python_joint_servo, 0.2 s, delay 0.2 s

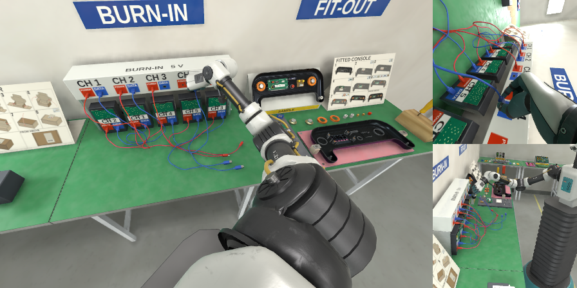R joints 29 49 83 61 -59 -76, 594 -541 241, 57 -43 -70, 60 80 0, 3, tips 16 34 124, 16 59 126, 7 44 63, -10 43 56, -22 42 51. Torso joints 370. Base. Head -49 49. Camera 54 -65 688, 42 -49 -76, -75 -66 2
arm.servo_j([0.506, 0.861, 1.454, 1.070, -1.021, -1.322])
arm.gripper.move(0.003)
arm.move_thumb(0.016, 0.034, 0.124)
arm.move_index(0.016, 0.059, 0.126)
arm.move_middle(0.007, 0.044, 0.063)
arm.move_ring(-0.010, 0.043, 0.056)
arm.move_little(-0.022, 0.042, 0.051)
torso.move(0.370)
base.move(0.000, 0.000, 0.000)
head.move(-0.851, 0.848)

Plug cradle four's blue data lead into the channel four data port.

arm.servo_j([0.605, 0.840, 1.339, 1.123, -1.108, -1.467])
arm.gripper.move(0.000)
arm.move_thumb(0.016, 0.043, 0.122)
arm.move_index(0.017, 0.051, 0.123)
arm.move_middle(0.007, 0.044, 0.064)
arm.move_ring(-0.010, 0.042, 0.057)
arm.move_little(-0.022, 0.042, 0.052)
